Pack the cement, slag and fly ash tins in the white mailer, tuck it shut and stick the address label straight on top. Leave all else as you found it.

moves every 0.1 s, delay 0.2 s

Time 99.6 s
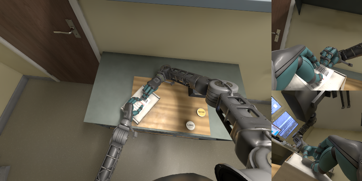C568 R521674308443554438463416461019t516529624i523563625m507563625r490540566e594616292 L514675298568547556533548419024t516473624i521434626m504433626r487433621e456647170

R503499503t499500500
R505499506 Lr500501500
R508499508
R508499508
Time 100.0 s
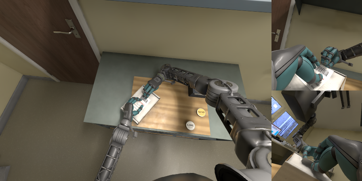C568 R523673309443554438462416461017t515531624i523563625m507563625r490540566e594616292 L514675298568547556533548419024t515473624i521434626m504433626r487433621e456647169

R507499507
R504499505
hold
hold
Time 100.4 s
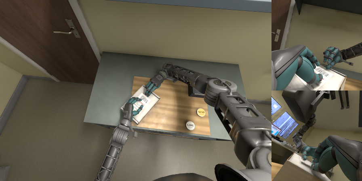C568 R526673313443554439462416461017t515530624i523563625m507563625r490540566e592616293 L514675298568547556533548419024t515473624i521434626m504433626r487433621e456647169

R504496504t500498500i500503500m500502500 L502499501t494505500
R509492508501501500500t500486500i500515500m500514500 L505494503r500501500
R513488513501502500500t500479500i500521500m500521500 L509491508499500501500
R516485515501502499500 L512491512498500501500r500499500
